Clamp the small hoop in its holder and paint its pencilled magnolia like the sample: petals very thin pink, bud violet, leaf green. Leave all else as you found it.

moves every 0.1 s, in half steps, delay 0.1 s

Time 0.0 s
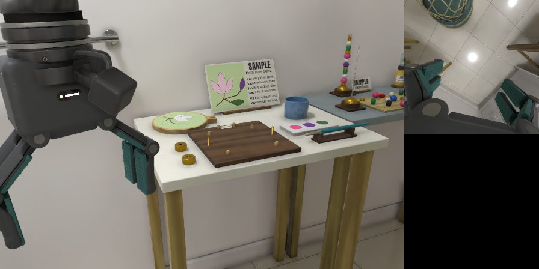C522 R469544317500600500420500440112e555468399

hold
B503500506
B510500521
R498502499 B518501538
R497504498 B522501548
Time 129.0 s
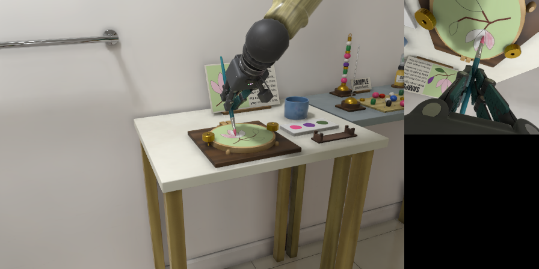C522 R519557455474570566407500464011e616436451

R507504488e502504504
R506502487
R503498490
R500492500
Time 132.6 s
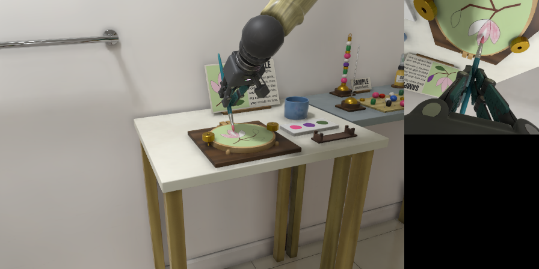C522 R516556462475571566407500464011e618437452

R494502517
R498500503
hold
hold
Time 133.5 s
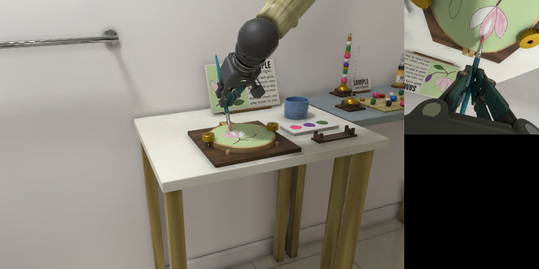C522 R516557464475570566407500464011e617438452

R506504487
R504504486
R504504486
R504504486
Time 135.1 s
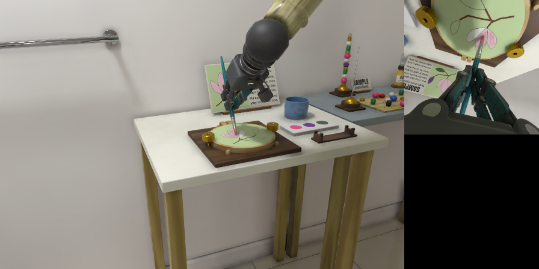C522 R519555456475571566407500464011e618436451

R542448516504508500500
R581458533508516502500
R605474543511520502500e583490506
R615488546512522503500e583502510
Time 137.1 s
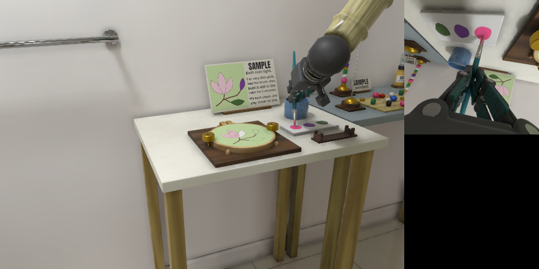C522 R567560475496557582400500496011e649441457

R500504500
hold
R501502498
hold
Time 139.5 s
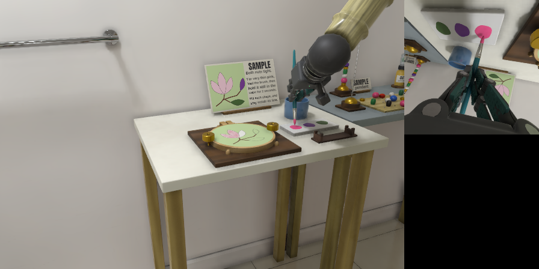C522 R568555476496557582400500495011e652438455

R510414530501506498500e559462472
R521438566501510498500
R530474598500512500500
R535496612500514500500e542518504
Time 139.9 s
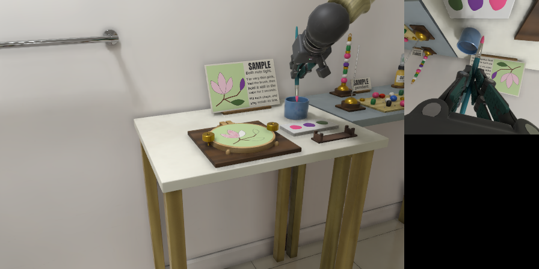C522 R573543492502558581400500503011e664434451

R535504608500514500500e530524509
R527522582503512499500e510526515
R518544555503508499500
R508552526
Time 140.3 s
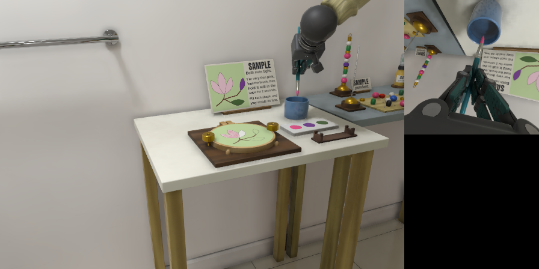C522 R578547507509558581401500510011e667439454

R502546508
R499524497
hold
R499500497
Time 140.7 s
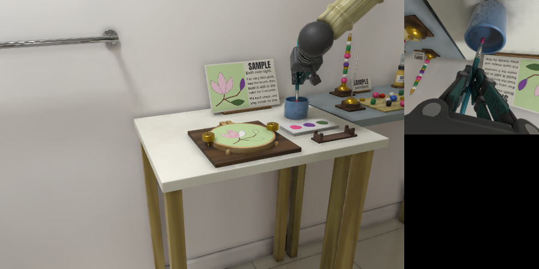C522 R578553508509557582401500511011e664442456

hold
hold
hold
hold
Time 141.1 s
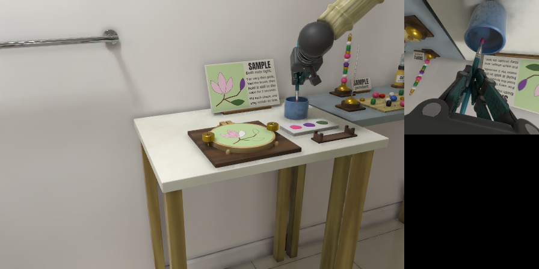C522 R578554508509557581401500511011e664442456

hold
hold
hold
hold
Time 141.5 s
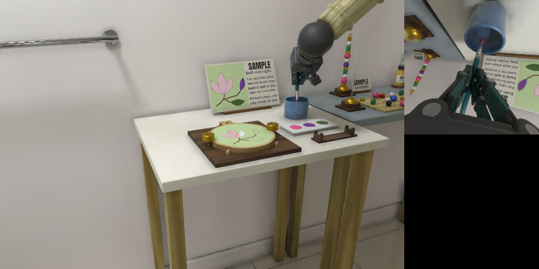C522 R578554508509557581401500511011e664442456

R498494499
R498472499
R494450494
R468446469497502501500e488472486
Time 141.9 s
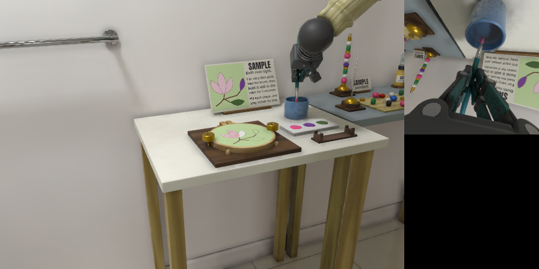C522 R578548508509557581401500510011e665439454

R436456443495504501500e452470490
R414478429492506502500e415472493
R408494424490508501500e398478494
R408502421490508501500e394486494
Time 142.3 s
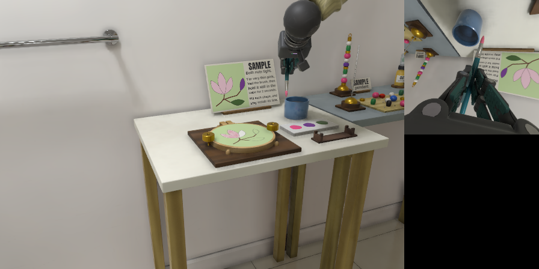C522 R562543494511562578401500515011e650433453

R407504418490506501500e396490491
R408502421490506501500e400492488
R408502421490506501500e399496486
R408504421491506504500e404500484
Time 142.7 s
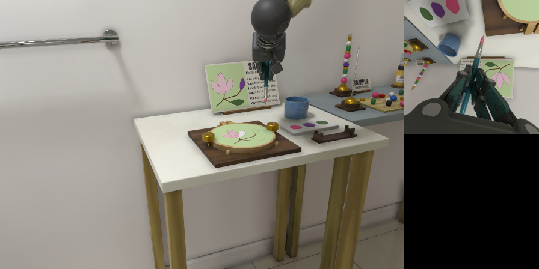C522 R542543477515567573402501520011e628432450

R415512425491506504500
R439530447
R466548470496500500500
R489554491497500501500
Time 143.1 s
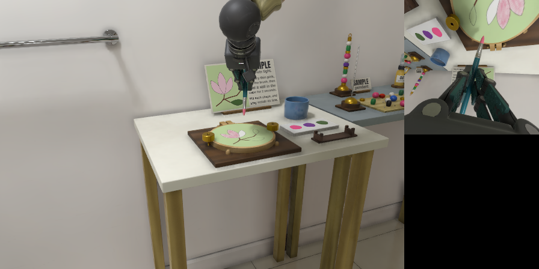C522 R528549465517570569403501522011e611435448

R498546499
R500526500
hold
hold
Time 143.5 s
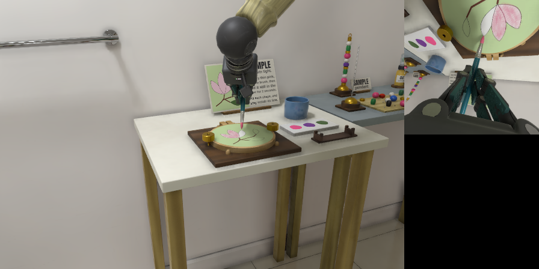C522 R528555465516571569403500523011e608438449

hold
hold
R501502498
R501504498
R501506498
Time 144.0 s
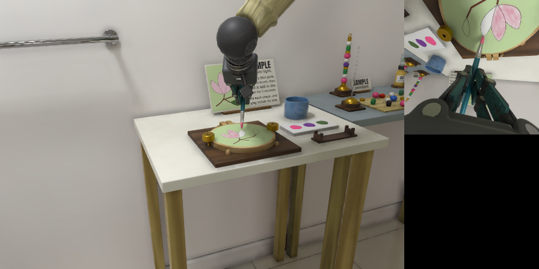C522 R528556465516571569403500523011e608438449

R500506500
R500506500
R500504500
R500500500
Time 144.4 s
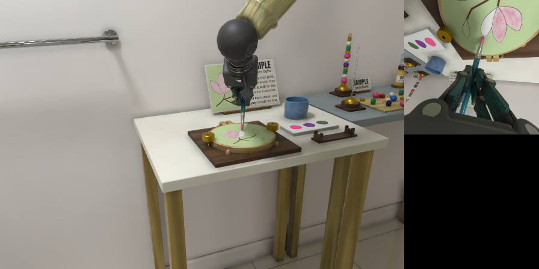C522 R528557465516571569403500523011e607438449

hold
hold
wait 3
R498502499
hold
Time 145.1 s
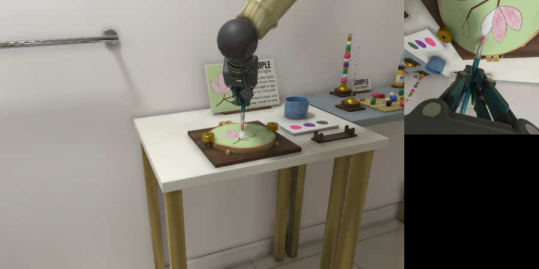C522 R528557465516571569403500523011e607438449

R501504494
R504504489
R505504484
R504504486
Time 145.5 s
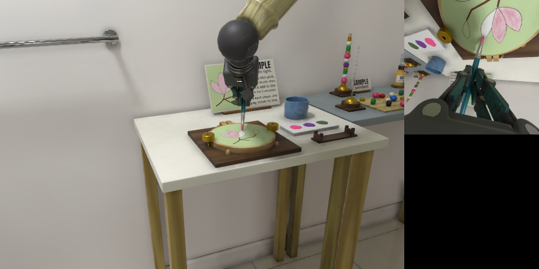C522 R529557464516570569403499523011e607438449

R504504486
R504504486
R502504485
R499504486
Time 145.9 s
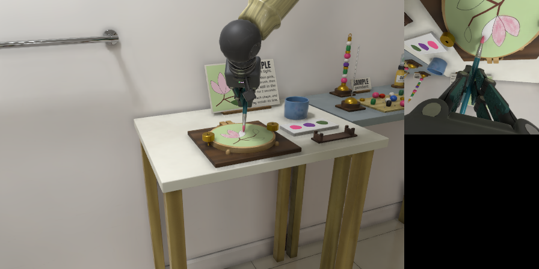C522 R529557461516570569403500523011e607438448

R498504485
R498504485
R497504486
R494504487
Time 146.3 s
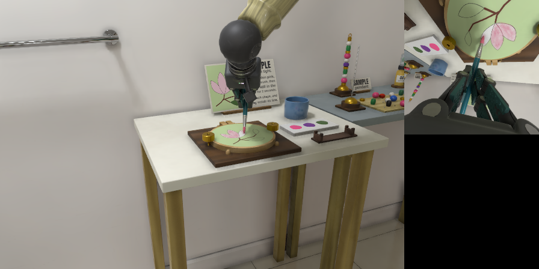C522 R529557459516570569403500523011e605437447

R491504488
R491504488
R491504488
R491504488
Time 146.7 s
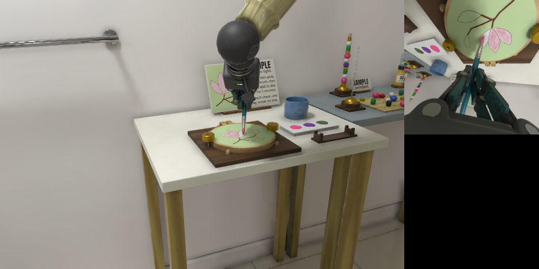C522 R528557456517570569403501523011e603437446

R491504488
R491504488
R494498491
R497492498
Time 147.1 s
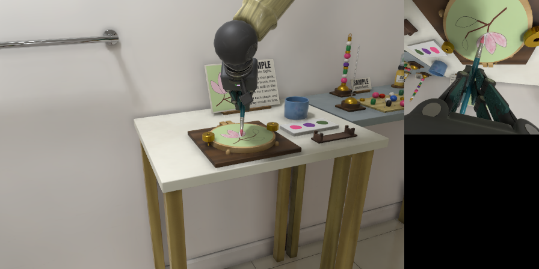C522 R526557454516570569403501522011e601437446

R503492525
R508494549
R508500549
R505504534
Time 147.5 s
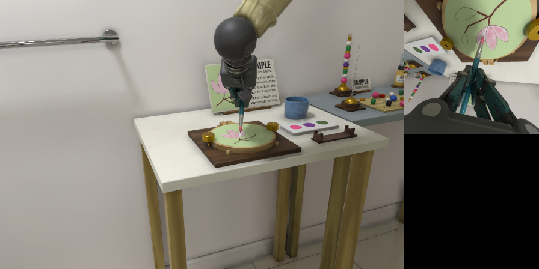C522 R527555461516571569403500523011e605437448

R502508515
R501508503
R499506495
R496504491
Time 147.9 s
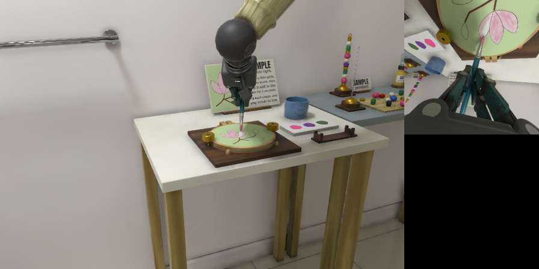C522 R527557464516571569403500523011e606438448

R494504487
R493504484e496506502
R496504484
R498504485
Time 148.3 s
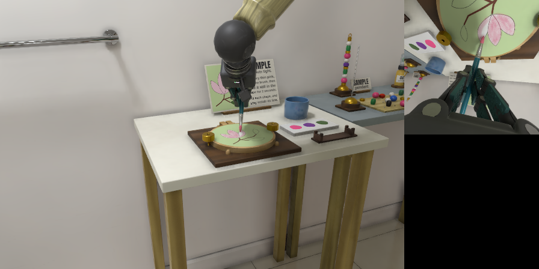C522 R527557461516570570403500523011e604438448

R499504486
R500504484
R500504484
R500504484
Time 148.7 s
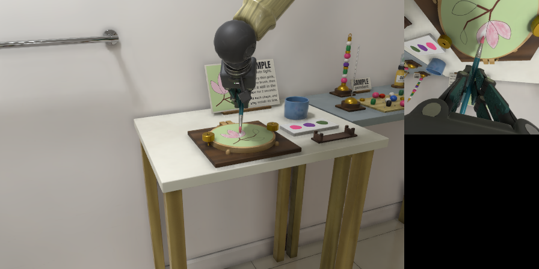C522 R527557459516570569403500523011e603438447

R500504484
R500504484
R499504483
R498504485
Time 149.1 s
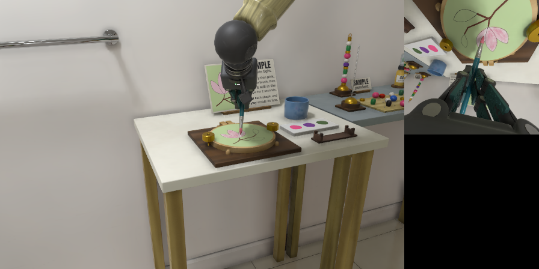C522 R527557456516570569403500523011e602437447

R497498489
R500492496
R504492516
R510494534
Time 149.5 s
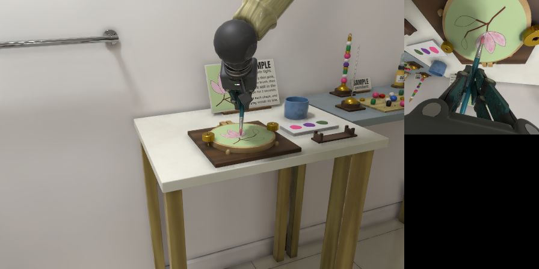C522 R527556456516571569403500523011e603437447

R508500533
R505504522
R503508511
R501508503
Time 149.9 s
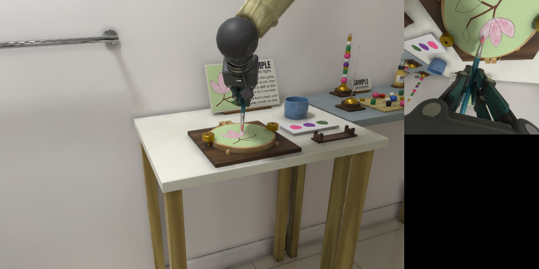C522 R528556462516571569403500523011e606437448

R500506496
R499504490
R497504486
R498504485
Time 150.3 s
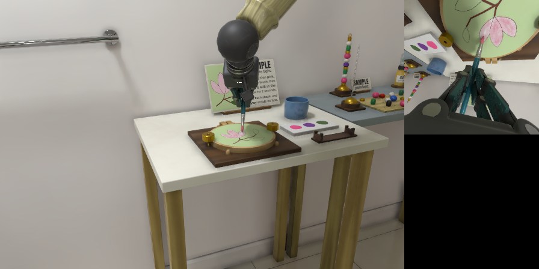C522 R528557461516570569403500523011e605437448

R498504485
R499504486
R498504485
R498504485
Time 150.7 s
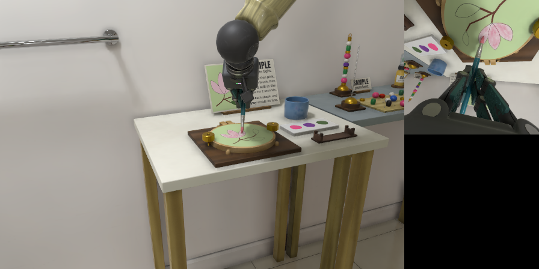C522 R528557458516570570403500523011e604437447

R497504489
hold
hold
R499480497
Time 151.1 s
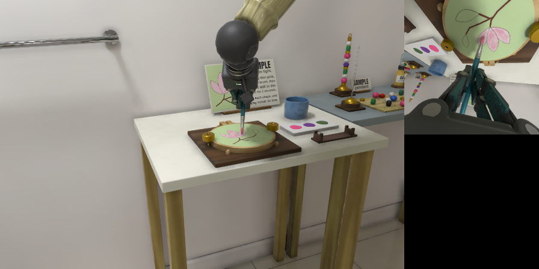C522 R527557457516570569403500523011e603437447

R503456499e529480499
R517436518502498501500
R540434538504498500500
R560456560505496499500
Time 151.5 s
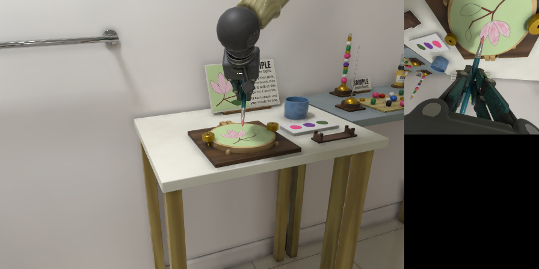C522 R531545461515570570402500521011e614431447

R573482572508496498500
R578498580508496498500e588504521
R580498581508494498500e593508521
R581498579508494498500e591508515
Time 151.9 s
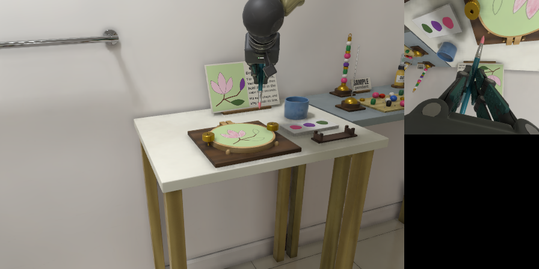C522 R545543475514567573402500518011e633431450

R579496578510494499500e592508511
R579498578508496498500e590514510
R579496578508496498500e589514507
R579496578508496498500e590516503
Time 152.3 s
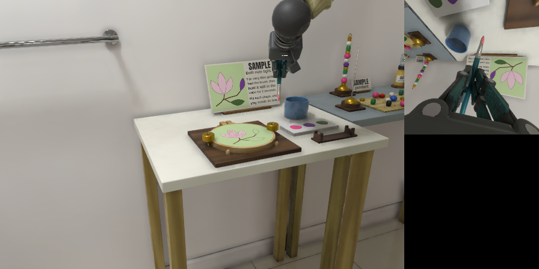C522 R565543495511562578401500514011e653433452

R577502574510494499500e585522502
R559522557508496498500e558528509
R538542537505498499500
R516550519
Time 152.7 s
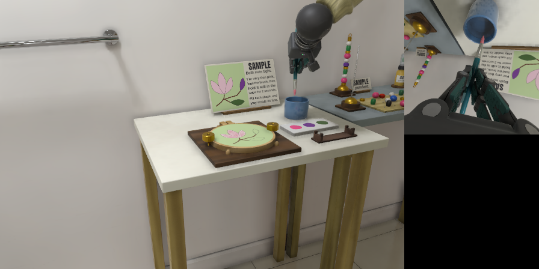C522 R577546507509558581401500511011e666439454

R500542507
R489524510
R482508515
R480500498
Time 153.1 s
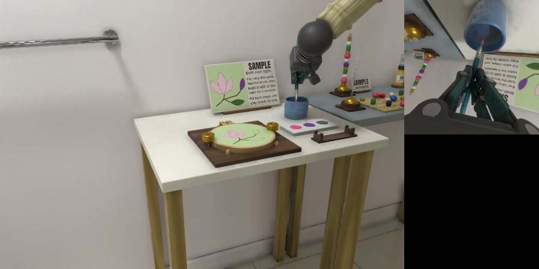C522 R577554510509557582401500511011e662442456

R487498471
R506498464
R525498473e530502497
R537500497e543510498
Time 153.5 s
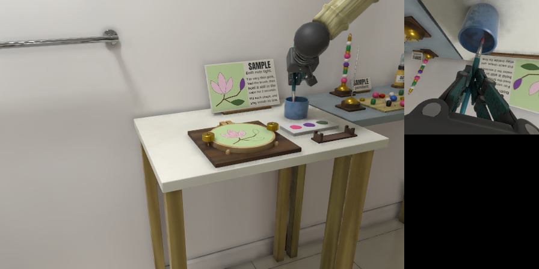C522 R578554505509557582401500511011e663441456

R534500518
R514500532
R491498534
R473498521
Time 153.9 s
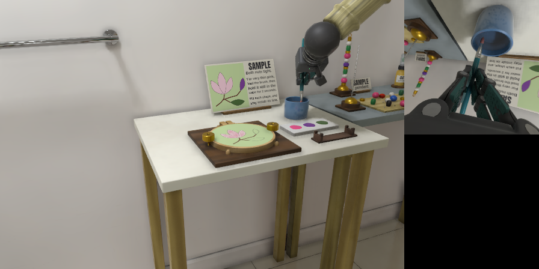C522 R581554510509557581401500511011e666442456

R463498503
R469498481
R484498465
R507498462
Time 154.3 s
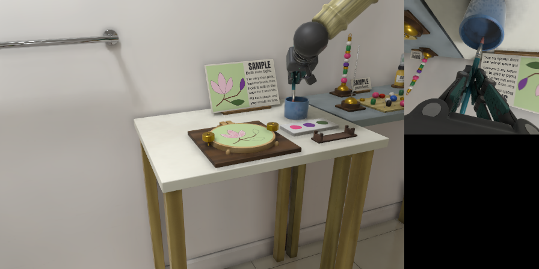C522 R575554508509557582401500511011e660441456

R525498473e530504497
R535500496
R532500517
R505500519
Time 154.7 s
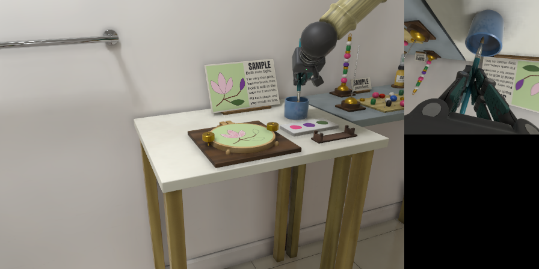C522 R581554506509557581401500511011e667442456

R478494513
R476474504
R492454493
R504446458500496500500e530474481
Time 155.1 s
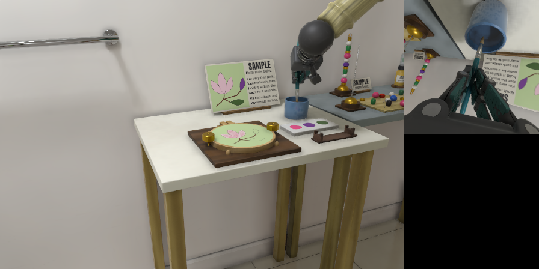C522 R578549508509557581401500511011e665439454

R505454421500494500500
R502474396500494500500
R502496389500494500500
R502524408500494500500e480500502
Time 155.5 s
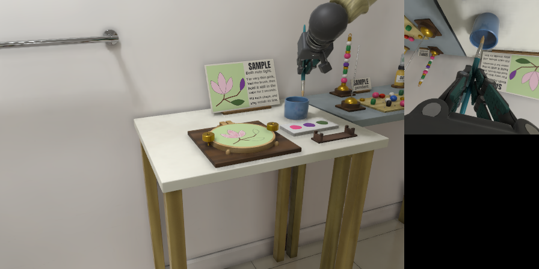C522 R579543488504557582400500506011e669434450

R502546438e469516516
R500556469e466526521
R498556487e468528523
R499548497
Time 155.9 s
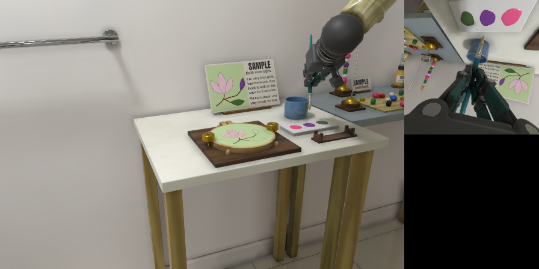C522 R579553479504557582400500504011e662438454

R501540498
R501524498
R500508500
hold
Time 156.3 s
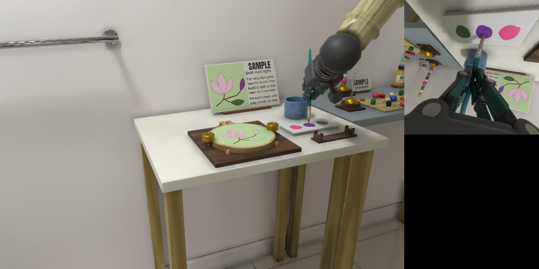C522 R579559480503557582400500504011e659441456

hold
R499500497
R499504497
R498508499
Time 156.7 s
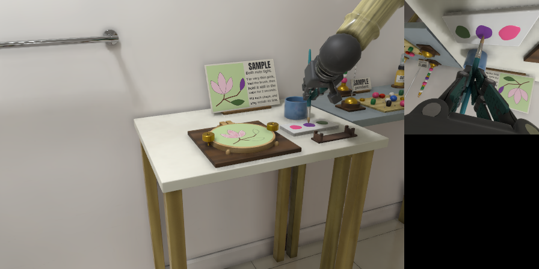C522 R579559479503557582400500504011e659441457

R500506500
R500502500
hold
hold
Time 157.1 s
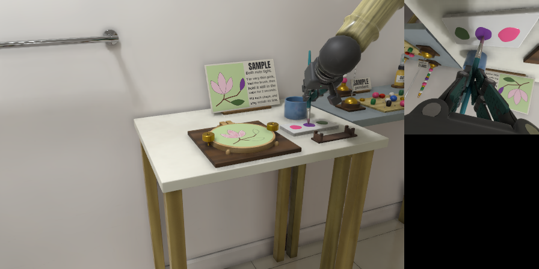C522 R579560479503557582400500504011e658442457

R500500500
hold
hold
hold
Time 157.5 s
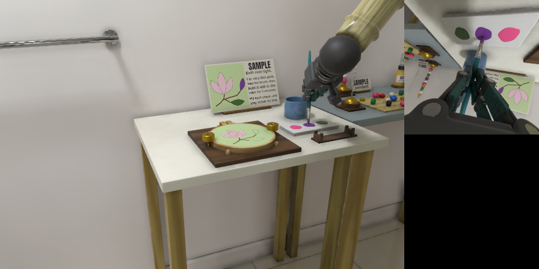C522 R579560479503557582400500504011e659442457

hold
hold
R500502500
hold
